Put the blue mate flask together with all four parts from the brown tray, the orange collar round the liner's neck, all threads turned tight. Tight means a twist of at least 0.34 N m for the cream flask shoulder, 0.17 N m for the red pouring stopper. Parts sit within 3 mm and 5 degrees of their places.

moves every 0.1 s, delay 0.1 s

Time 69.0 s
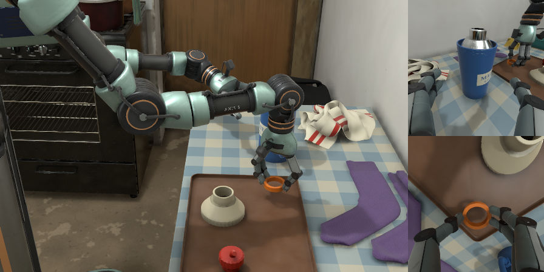C529 R547664495500600500421500561043t500471644i512530646m488530646e470606476 L537652561571529436433500426125t500572645i512430647m488430647e420616580

R508449528500494500500
R508450527500495500500
R509450529500495500500
R508453533500494501500
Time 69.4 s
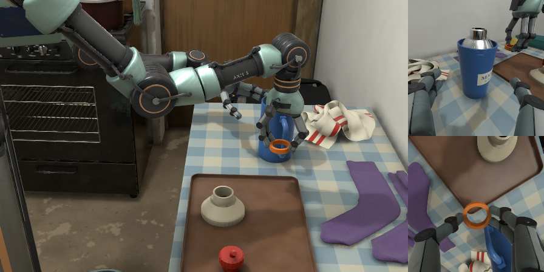C529 R551643507500600500416500554043t500471644i512530646m488530646e476599485 L537652561571529436433500426125t500572645i512430647m488430647e420616580

R506460538500494501500
R505467544500495500500
R503475550500495500500
R501484553500494499500
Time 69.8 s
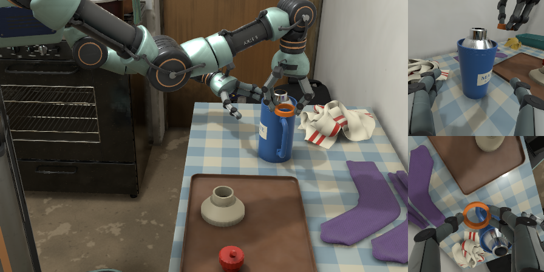C529 R554628523500600500412500548043t500471644i512530646m488530646e482587497 L537652561571529436433500426125t500572645i512430647m488430647e420616580

R499494548500495499500
R498499541500496500500
R498501529500497500500
R498501518
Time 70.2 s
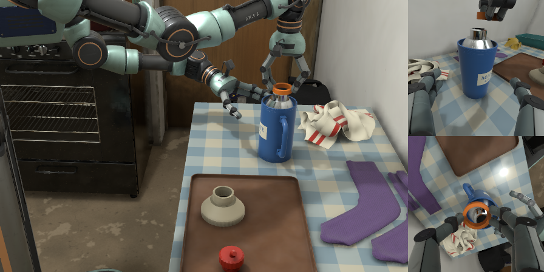C529 R554626541499600499409500542043t500471644i512530646m488530646e484578504 L537652561571529436433500426125t500572645i512430647m488430647e420616580

R498501508501499499500
R498500503
hold
hold
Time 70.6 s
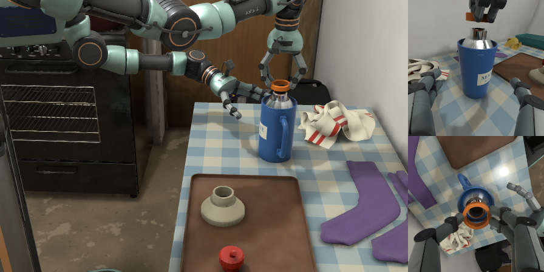C529 R554627546500600500408500540043t500471644i512530646m488530646e484575507 L537652561571529436433500426125t500572645i512430647m488430647e420616580

hold
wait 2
R498499498
hold
hold
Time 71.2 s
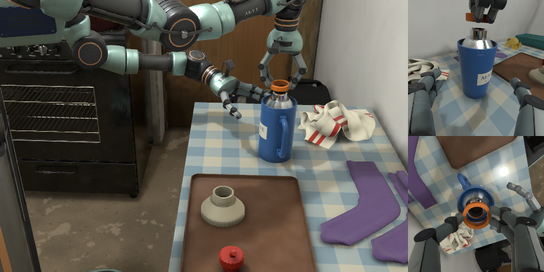C529 R554627546500600500408500540043t500471644i512530646m488530646e484575507 L537652561571529436433500426125t500572645i512430647m488430647e420616580

hold
R499502499499500501500
R499505498499500502500
R499507498499500502500
R499508499
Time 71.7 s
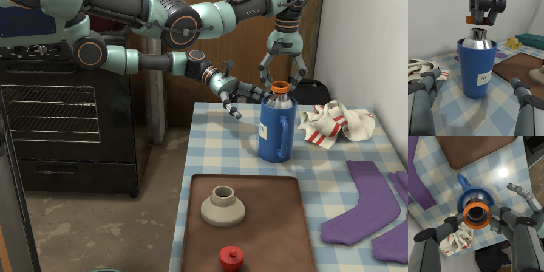C529 R554628546498600499408499540043t500471644i512530646m488530646e486573506 L537652561571529436433500426125t500572645i512430647m488430647e420616580

R499508499
R498509499
R498508499
R498507498
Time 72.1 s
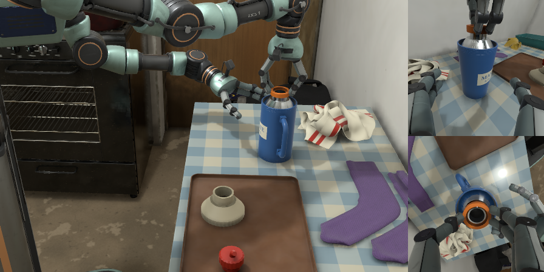C529 R554632546498600499408498540043t500471644i512530646m488530646e486572506 L537652561571529436433500426125t500572645i512430647m488430647e420616580

R498504498
hold
R498499499
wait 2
Rt500516495i500485496m500487497
Rt500501500i500499500m500499500
Rt500499500i500501500m500501500
